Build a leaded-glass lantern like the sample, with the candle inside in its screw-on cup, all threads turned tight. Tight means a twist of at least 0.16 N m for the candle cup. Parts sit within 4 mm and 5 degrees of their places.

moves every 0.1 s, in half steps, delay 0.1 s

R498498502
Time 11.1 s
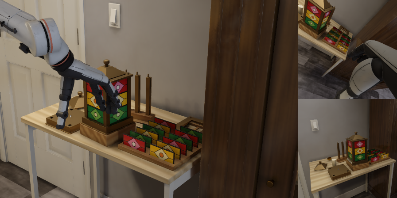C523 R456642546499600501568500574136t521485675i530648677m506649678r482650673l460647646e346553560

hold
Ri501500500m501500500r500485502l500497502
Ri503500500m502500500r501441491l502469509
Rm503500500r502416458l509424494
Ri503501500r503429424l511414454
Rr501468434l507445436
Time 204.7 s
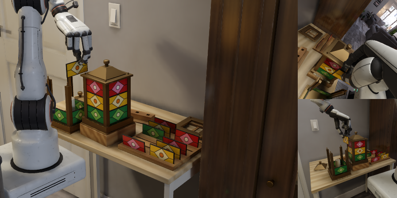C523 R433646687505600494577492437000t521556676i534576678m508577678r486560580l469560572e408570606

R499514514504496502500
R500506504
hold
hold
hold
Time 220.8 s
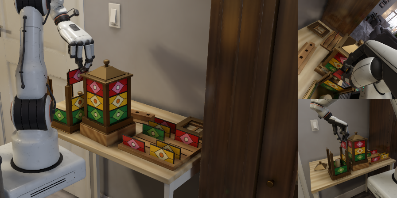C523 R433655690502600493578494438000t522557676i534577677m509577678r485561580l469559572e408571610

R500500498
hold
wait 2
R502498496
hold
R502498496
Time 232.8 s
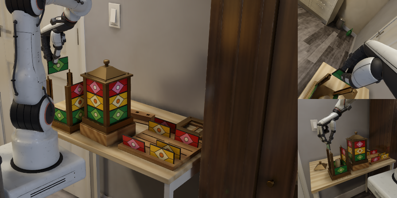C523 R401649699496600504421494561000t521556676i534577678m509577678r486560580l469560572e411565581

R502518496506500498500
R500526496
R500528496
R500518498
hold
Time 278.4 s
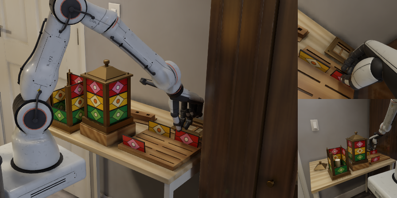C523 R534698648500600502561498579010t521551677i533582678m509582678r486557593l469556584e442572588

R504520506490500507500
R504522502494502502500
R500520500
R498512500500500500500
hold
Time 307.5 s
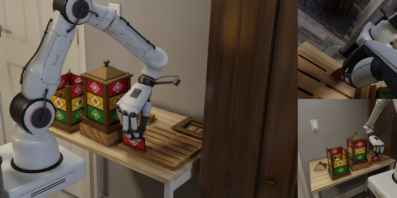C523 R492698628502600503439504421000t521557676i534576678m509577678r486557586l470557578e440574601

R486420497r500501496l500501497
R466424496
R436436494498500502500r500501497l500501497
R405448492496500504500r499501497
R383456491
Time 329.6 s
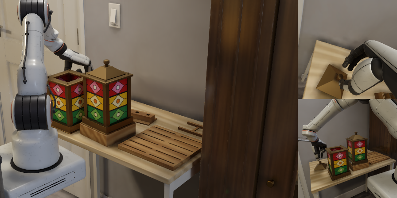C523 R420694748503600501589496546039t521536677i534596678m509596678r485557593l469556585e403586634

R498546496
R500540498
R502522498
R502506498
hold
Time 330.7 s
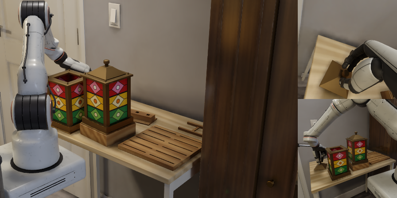C523 R420704747503600501589496545028t521542677i534590678m509591678r485557593l469556585e402589637

Rt500505500i500494500m500495500
Rt500505500i500494500m500495500
Rt500505500i500494500m500495500
Rt500500499i500498500m500495500
Rt501510497i499495498m500496498r500500499l501500499
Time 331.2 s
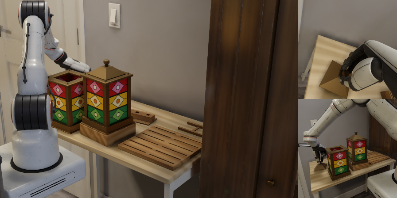C523 R420704747504600501589496545016t521547677i534583679m509585679r485557593l469556585e402589637

Rt502519494i498491496m499493496r500500496l501501496
Rt502521494m499493496
R500496496t502519494r500500496l501501496
R500486498r500501496l501501497
R500470498i498491497r500501496l501501497
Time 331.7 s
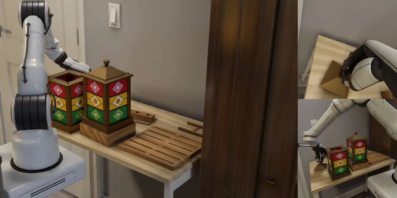C523 R420704747504600501589496545012t521549676i534582678m508584678r486557589l470557580e402589637

R500444498500502500500t502519494i498490497m500491496r500501496l500501497
R500420496500506500500t502522493i497488496m500490496r500501496l500501497
R500396496502518500500t502524492i497487496m500489495r500501496l500501497
R502384496500530498500r500501496l500501497
R502374496500538498500l500501497
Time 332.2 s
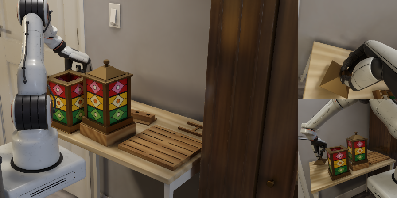C523 R420684747504600502593496536012t521550676i534581678m508584678r486559583l469559575e402585633

R502372492500540500500r500502498
R501372480500544500500
R500378462498550500500
R496396434498552500500
R494418406498554498500
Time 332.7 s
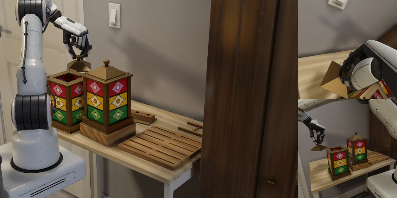C523 R420651741504600501600496495012t521550676i534581678m508584678r486561580l469559573e401586634

R493450386498550498500
R493474376496546498500
R492490372496544498500
R493498378496540500500
R496500394496534500500
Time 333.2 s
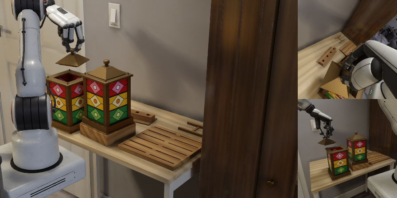C523 R418642711505600500588495453012t521550676i534581678m508584678r486561580l469559573e402575618

R497502418494526500500
R497508446494516498500
R500516468496510498500
R501524484
R502526494496502500500
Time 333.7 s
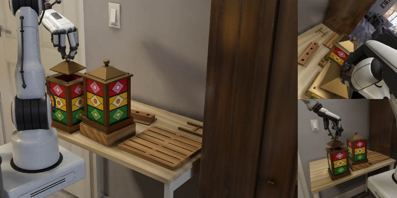C523 R417644695506600498579494439012t521550676i534581678m508584678r486561580l469559573e404572611

R500516498
R502504498
hold
Rt504524492i497487495r499501499
hold
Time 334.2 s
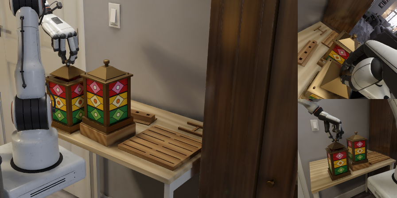C523 R417648695506600497579494439012t521550676i534581678m508584678r486561580l469559573e403573612

R502500498502508500500
R502504498504514500500
hold
R502498498
hold
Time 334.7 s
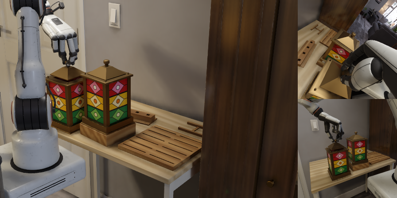C523 R417648695506600498575494434012t521550676i534581678m508584678r485561580l469559572e404573613

hold
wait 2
R500504498
R498512498500502500500
R498516498
R500512498
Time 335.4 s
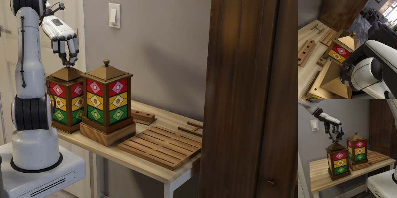C523 R417650695506600498574494433012t521550676i534581678m508584678r485561580l469559572e403573614

R502506496
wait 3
Rt502512497i498493498m500494498
Rt500499500i500499500m500499500
Ri500501500m500501500
R500500498t500499500i500502500m500502500
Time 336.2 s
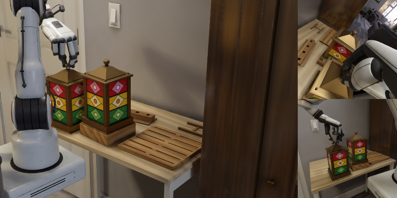C523 R417652695506600498574494433015t521547677i534582679m508584678r485561580l469559572e404573614

R500488498t500499500i500502500m500503500
R500472498t500498500i500503500m500503500
R500448498t500492499i499510499m500508499r500497504l501498503
R502432498t501490500i499512500m500510500r500498504l500498504
R502426496m500507500r500497509l501497508
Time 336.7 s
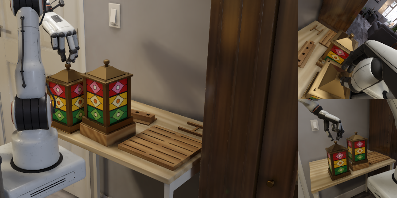C523 R417642695506600498574495433031t521541676i533592678m508593677r486559583l469558575e404573613

R502430496i500504500r500500506l501499505
R500444498r500499504
R500466498r500500503l501500502
R502484498r500500503l500500502
Rr500500503l500500502
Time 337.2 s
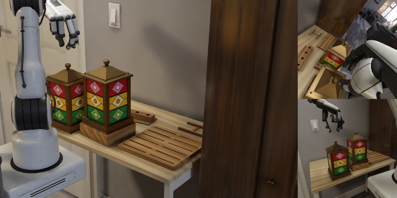C523 R417629695505600498574495433038t521537677i533596678m508596678r486558590l469556581e404573613

R502500498r500500503l500500502
Rr500499502l501500502
Rr500499502
Rl501499501
hold
R502500498
hold
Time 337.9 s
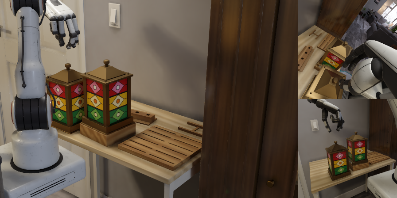C523 R417630695506600498574495433038t521537677i533596678m508596678r486557594l470555584e404573613

hold
hold
hold
hold
hold
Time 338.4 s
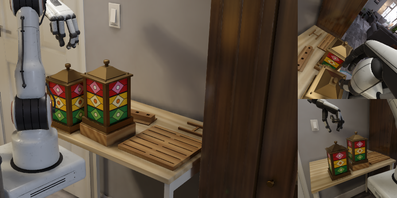C523 R417630695506600498574495433038t521537677i533596678m508596678r486557594l470555584e404573613

hold
hold
hold
hold
hold
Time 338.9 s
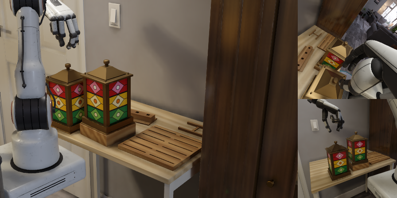C523 R417630695506600498574495433038t521537677i533596678m508596678r486557594l470555584e404573613

done
